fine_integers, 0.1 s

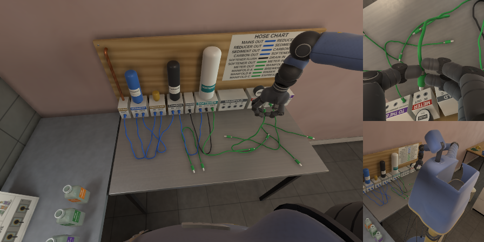R 605 -509 260, 5 -2 -100, 52 86 1, 0, tips 0 -14 158, 15 5 160, -15 12 160. Base. Head -9 51. Camera 131 -22 890, 62 -9 -78, -16 -99 -1
60468,-50872,26042,8296,29788,-61,35,0,-1402,15847,1517,521,16026,-1517,1245,15978,0,0,0,-1567,8912

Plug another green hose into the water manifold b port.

58235,-49534,31982,6030,30034,863,0,0,599,14546,1517,-1148,15000,-1517,-352,15078,0,-3,-4,-1556,8913
